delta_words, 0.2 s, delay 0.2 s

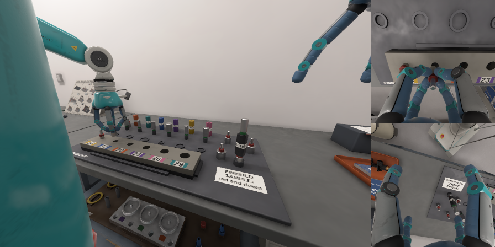R 231 -14 160, 0 100 0, -64 0 77, 126, tips 0 -73 123, 72 0 123, 0 72 123, -72 0 123. L -252 147 405, 1 100 -1, 91 0 42, 11, tips 0 12 122, 12 0 121, 0 -12 121, -12 0 121. Base. Head 50 18. Camera 1080, 0 30 95, 100 0 0

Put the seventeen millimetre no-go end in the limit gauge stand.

R right 0 tipaway 0 L right 3 down 2 near 5 tipaway 0 close 11t500483489i476500483m500523484r524500483 B500500500
